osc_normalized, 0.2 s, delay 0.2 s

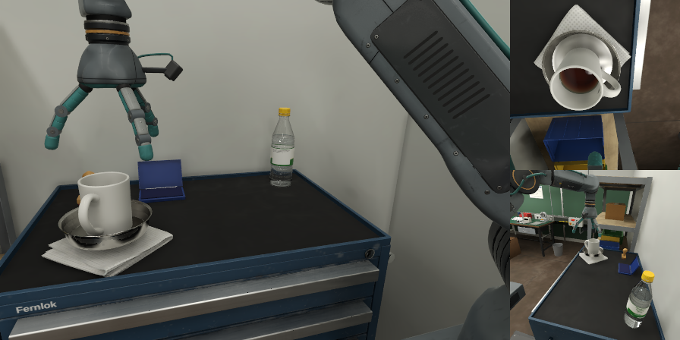R 493 -376 195, 0 0 -100, 56 83 0, 142, tips 0 -95 138, 82 47 139, -82 48 139. Camera 440 169 316, -29 -91 -30, -96 30 3

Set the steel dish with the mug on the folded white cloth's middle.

done
